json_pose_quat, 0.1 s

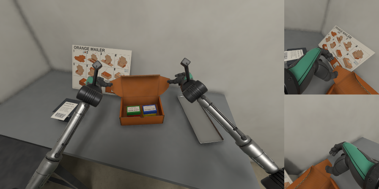R 614 -186 1059, 71 47 -52, 56 -83 1, 45, tips 15 17 124, 23 77 125, 6 77 125, -10 40 66, -21 39 59. L 604 156 1057, 73 -43 -54, -51 -86 -1, 44, tips 15 -17 125, 24 -76 126, 7 -77 125, -10 -40 66, -22 -39 59. Base. Head -2 40. Camera 98 -3 1423, 74 -3 -67, -4 -100 0
{"right": {"position": [0.614, -0.186, 1.059], "rotation": [0.140, -0.834, -0.258, -0.467], "gripper": 0.045, "thumb": [0.015, 0.017, 0.124], "index": [0.023, 0.077, 0.125], "middle": [0.006, 0.077, 0.125], "ring": [-0.010, 0.040, 0.066], "little": [-0.021, 0.039, 0.059]}, "left": {"position": [0.604, 0.156, 1.057], "rotation": [0.123, 0.845, -0.236, 0.463], "gripper": 0.044, "thumb": [0.015, -0.017, 0.125], "index": [0.024, -0.076, 0.126], "middle": [0.007, -0.077, 0.125], "ring": [-0.010, -0.040, 0.066], "little": [-0.022, -0.039, 0.059]}, "base": [0.000, 0.000, 0.000], "head": [-0.042, 0.700]}

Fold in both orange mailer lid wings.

{"right": {"position": [0.628, -0.176, 1.049], "rotation": [0.139, -0.834, -0.259, -0.467], "thumb": [0.015, 0.017, 0.125], "middle": [0.007, 0.077, 0.125], "ring": [-0.010, 0.040, 0.065]}, "left": {"position": [0.617, 0.147, 1.046], "rotation": [0.123, 0.845, -0.237, 0.463], "index": [0.024, -0.077, 0.126], "little": [-0.021, -0.039, 0.059]}, "head": [-0.043, 0.701]}
